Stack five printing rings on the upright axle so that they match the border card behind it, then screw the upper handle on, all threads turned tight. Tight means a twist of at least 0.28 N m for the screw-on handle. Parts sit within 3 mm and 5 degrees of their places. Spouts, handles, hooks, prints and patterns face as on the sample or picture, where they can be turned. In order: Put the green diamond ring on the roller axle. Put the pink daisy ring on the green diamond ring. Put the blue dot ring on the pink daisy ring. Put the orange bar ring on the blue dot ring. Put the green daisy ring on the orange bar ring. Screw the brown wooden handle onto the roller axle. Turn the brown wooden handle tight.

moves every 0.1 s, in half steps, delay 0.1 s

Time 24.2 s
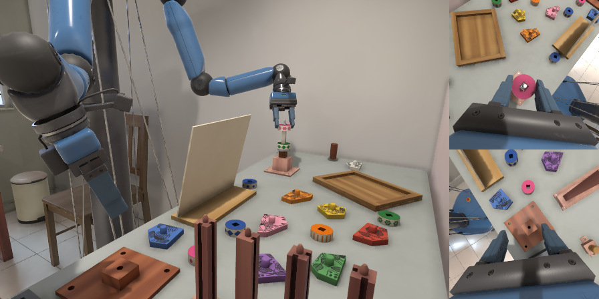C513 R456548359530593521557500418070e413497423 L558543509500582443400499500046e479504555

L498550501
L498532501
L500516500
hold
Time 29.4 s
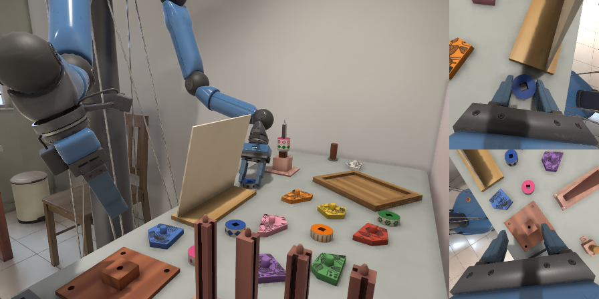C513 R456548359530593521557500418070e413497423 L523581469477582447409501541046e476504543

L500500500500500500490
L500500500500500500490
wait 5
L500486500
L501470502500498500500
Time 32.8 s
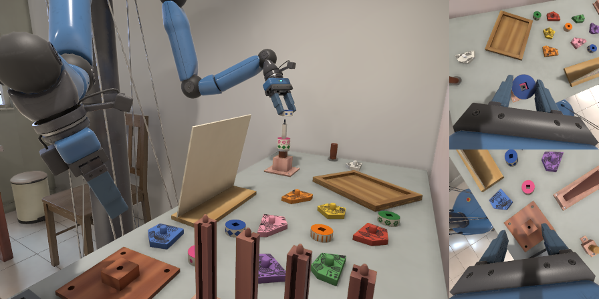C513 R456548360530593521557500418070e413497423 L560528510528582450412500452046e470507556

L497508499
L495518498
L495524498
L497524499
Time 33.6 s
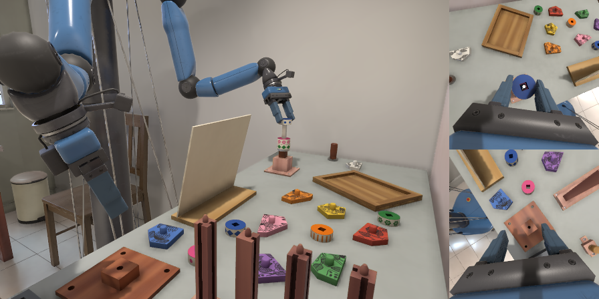C513 R456548359530593521557500418070e413497423 L559537510528582450412500452046e467507556

L498548501
L498552501
L500542500
L500526500
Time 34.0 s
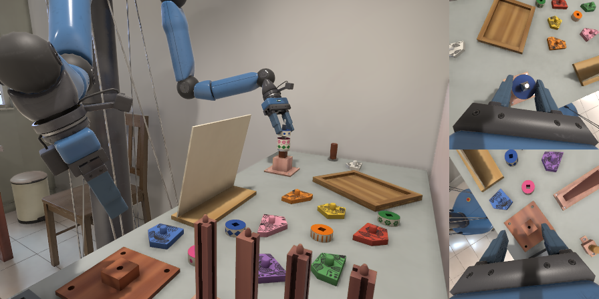C513 R456548359530593521557500418070e413497423 L559547510527582450412500452046e465507557

L500512500
hold
hold
hold
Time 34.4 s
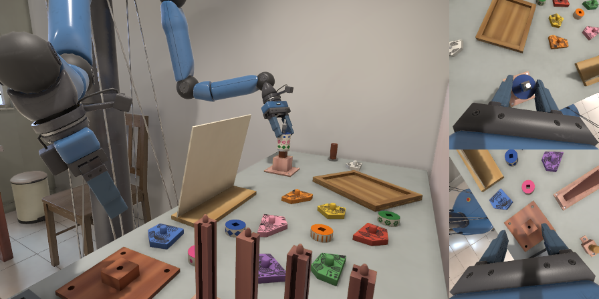C513 R456548360530593521557500418070e413497423 L559549509528582450412500452046e465507557

L500504500500500500523
hold
hold
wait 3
L499496503
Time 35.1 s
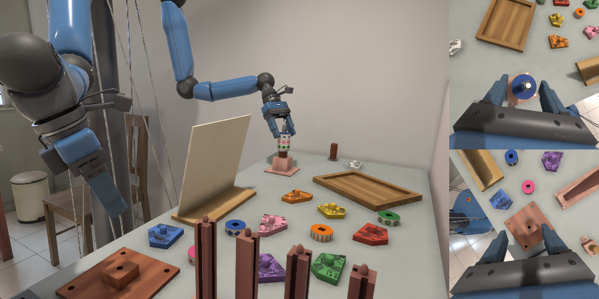C513 R456548359530593521557500418070e413497423 L559550509528582450412500452069e465508557

L495488507
L493478512500500500496
L493456512503504501500
L494436510504510503488
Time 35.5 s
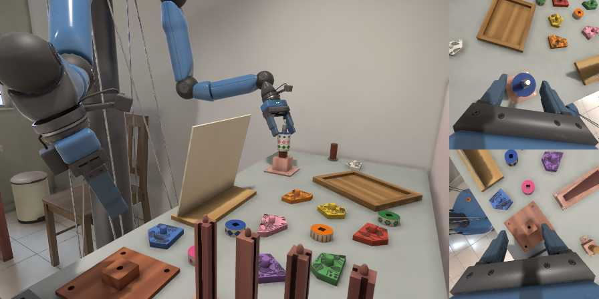C513 R456548359530593521557500418070e413497423 L558547511528582450412500452069e464508557

L500422500505516502500
L506420488506522504483
L505438473508522503500
L501466462508520503500
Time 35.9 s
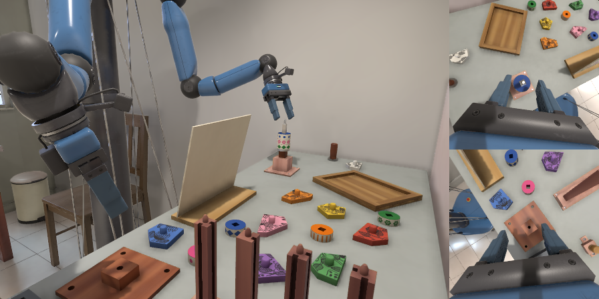C513 R456548360530593521557500418070e413497423 L558531511521584450407500462052e471506556

L495502449511516504500
L493530439511514504500
L492548433511512504500
L489556432512510503500
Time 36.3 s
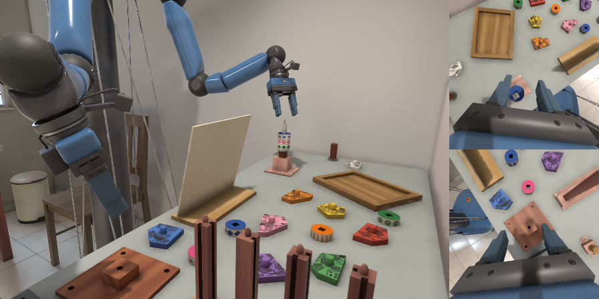C513 R456548359530593521557500418070e413497423 L557531500512588455403501474052e478504551

L489554436514510502500
L491546444512508503500
L493532459510506502500
L495520476507504501500
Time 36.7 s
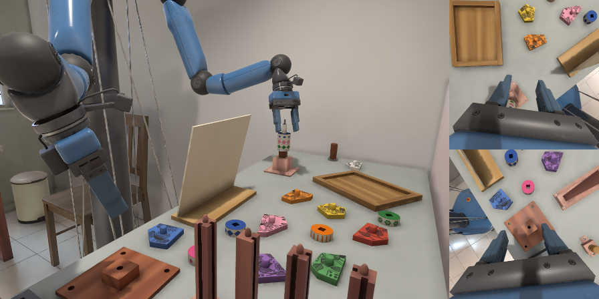C513 R456548359530593521557500418070e413497423 L555542486507593463402500482052e481502544

L497508490
hold
hold
hold
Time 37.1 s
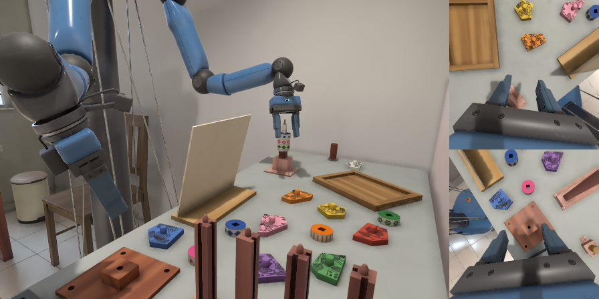C513 R456548359530593521557500418070e413497423 L555545482506594466401500484052e483501542

hold
B503502502
B507504506
B512508511
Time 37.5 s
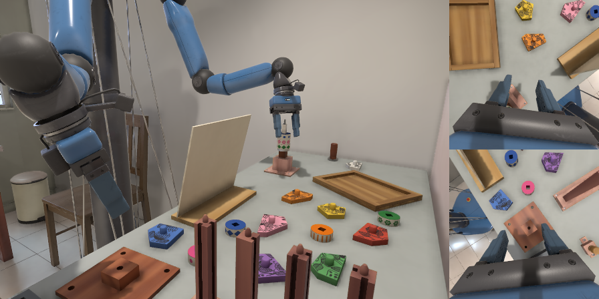C513 R457548360530593522558500418070e414497423 L555545483506594466401501483052e483501542

B517511515
L505504502 B522514518
B526516521
B528518524
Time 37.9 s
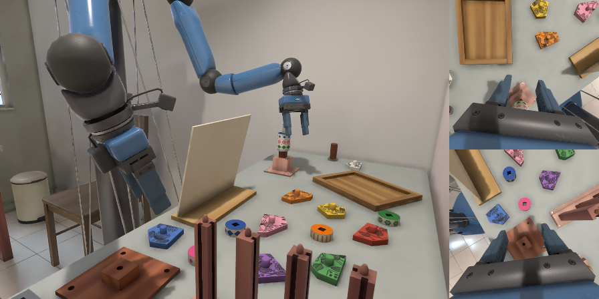C513 R475548363529593523562500421070e427497424 L567545491508594466402500478052e490501546

B530520526
B532521527
B533521528
B533521529
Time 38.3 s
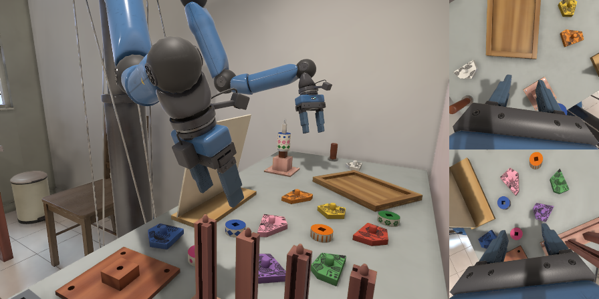C513 R504548370527593525568500426070e450497427 L585545505511594467404500471052e504501554

B533521529
B532521527
B530520525
B527518523
